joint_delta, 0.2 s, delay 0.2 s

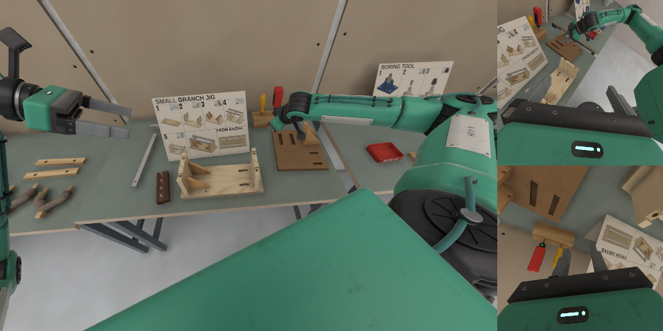R joints 79 73 -90 117 50 -59 36, 608 -387 205, 60 -3 -80, -26 94 -23, 38. L joints 56 30 -24 112 -76 90 -10, 512 79 447, -8 -85 -52, -98 -4 21, 110. Torso joints 674. Base. Camera 123 -34 678, 55 -27 -79, -43 -90 0

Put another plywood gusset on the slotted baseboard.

R490527539431643467637500 B500500500
